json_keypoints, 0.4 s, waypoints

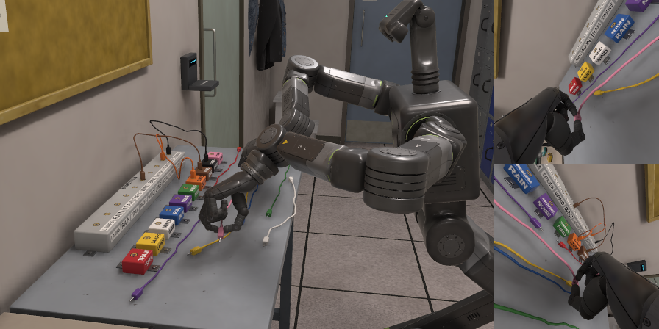R 481 -19 878, 4 -41 -91, 98 -18 12, 2, tips 18 34 107, 19 57 108, 7 44 64, -10 42 56, -21 41 52. L 501 381 889, 3 40 -92, -99 -8 -7, 1, tips 18 -34 107, 18 -57 109, 7 -44 63, -10 -41 57, -22 -41 51. Base. Camera 296 1335 1376, 14 -94 -32, -99 -15 1
{"right": {"points": [476.0, 31.1, 987.6, 470.3, -16.6, 877.1, 491.4, -20.5, 879.8], "thumb": [18.0, 33.9, 106.6], "index": [18.7, 56.7, 108.4], "middle": [6.7, 44.5, 63.7], "ring": [-10.3, 41.6, 56.4], "little": [-21.5, 40.9, 51.6]}, "left": {"points": [497.6, 333.7, 999.4, 490.7, 380.4, 888.5, 511.9, 382.0, 889.9], "thumb": [17.6, -33.9, 106.7], "index": [18.4, -56.5, 108.9], "middle": [6.7, -43.9, 63.3], "ring": [-9.7, -41.3, 57.0], "little": [-21.7, -41.4, 51.2]}, "base": [0.0, 0.0, 0.000]}

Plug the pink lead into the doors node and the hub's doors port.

{"right": {"points": [504.4, -41.8, 1018.5, 506.4, -63.6, 900.1, 525.3, -69.4, 903.2], "thumb": [20.1, 53.4, 94.1], "index": [23.7, 35.7, 93.4], "middle": [6.8, 44.6, 63.6], "ring": [-10.2, 43.6, 55.5], "little": [-21.4, 41.8, 50.7]}, "left": {"points": [547.9, 275.4, 1041.8, 545.8, 295.2, 923.0, 565.7, 297.8, 924.8], "thumb": [19.7, -54.3, 93.3], "index": [23.5, -35.4, 93.2], "middle": [6.7, -44.9, 62.6], "ring": [-9.8, -42.3, 56.2], "little": [-21.4, -41.4, 51.1]}, "base": [-0.1, 0.0, 0.000]}
